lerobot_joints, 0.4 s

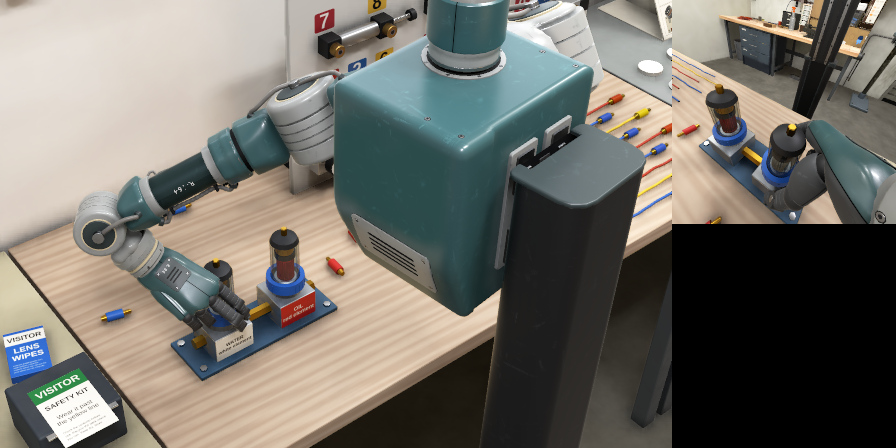R joints 59 -11 -100 40 -94 108 59, 423 43 81, 5 -45 -89, -99 -12 0, 71, tips 15 3 124, 24 89 126, 6 90 125, -10 39 64, -21 39 59. Torso joints 859. Base. Camera -480 708 1136, 55 -55 -63, -71 -71 1
{"j1.pos": 59.4, "j2.pos": -11.5, "j3.pos": -100.1, "j4.pos": 39.6, "j5.pos": -93.5, "j6.pos": 107.5, "j7.pos": 58.8, "grip.pos": 74, "thumb_x.pos": 14.6, "thumb_y.pos": 3.2, "thumb_z.pos": 124.4, "index_x.pos": 23.9, "index_y.pos": 89.5, "index_z.pos": 125.6, "middle_x.pos": 6.2, "middle_y.pos": 89.8, "middle_z.pos": 125.2, "ring_x.pos": -9.5, "ring_y.pos": 39.3, "ring_z.pos": 64.3, "little_x.pos": -21.3, "little_y.pos": 39.1, "little_z.pos": 58.6, "t1.pos": 858.9, "forward.pos": 0.0, "left.pos": 0.0, "turn_left.pos": 0.0}

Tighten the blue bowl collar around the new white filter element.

{"j1.pos": 56.4, "j2.pos": -6.0, "j3.pos": -104.6, "j4.pos": 68.0, "j5.pos": -122.6, "j6.pos": 114.0, "j7.pos": 34.9, "grip.pos": 75, "thumb_x.pos": 14.9, "thumb_y.pos": 2.6, "thumb_z.pos": 124.4, "index_x.pos": 23.9, "index_y.pos": 89.4, "index_z.pos": 125.6, "middle_x.pos": 6.2, "middle_y.pos": 90.3, "middle_z.pos": 125.2, "ring_x.pos": -9.5, "ring_y.pos": 40.2, "ring_z.pos": 66.0, "little_x.pos": -21.4, "little_y.pos": 39.1, "little_z.pos": 59.6, "t1.pos": 858.3, "forward.pos": 0.1, "left.pos": -0.1, "turn_left.pos": 0.0}
